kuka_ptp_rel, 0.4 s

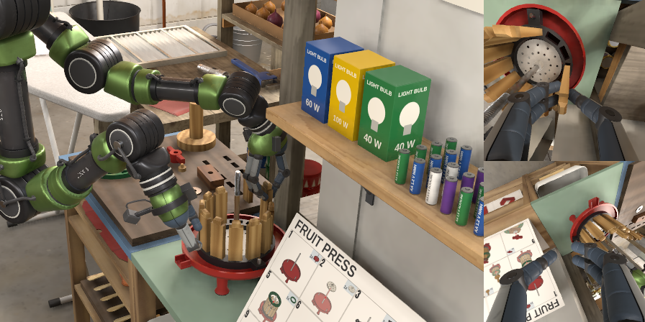R joints 58 -6 137 0 -100 -127, 330 -478 1032, 48 22 -85, 13 94 31, 22, tips 0 -20 145, 12 19 147, -12 19 146. L joints -47 49 46 -23 -65 -122, 584 -294 971, -6 -18 -98, 100 4 -7, 7, tips 0 12 145, 12 -12 146, -12 -12 146. Torso joints 681. Base. Camera -115 -1528 1773, 41 79 -46, 90 -44 3

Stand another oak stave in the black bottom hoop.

R: GRIP(21.5)
L: PTP_REL {A1 0.02, A2 0.47, A3 -1.17, A4 -0.06, A5 0.36, A6 0.09}
L: GRIP(0.0)
L: SET_thumb({thumb_x 0.0, thumb_y 1.3, thumb_z 0.4})
L: SET_index({index_x 0.0, index_y -1.1, index_z 1.1})
L: SET_middle({middle_x 0.0, middle_y -1.9, middle_z 0.9})
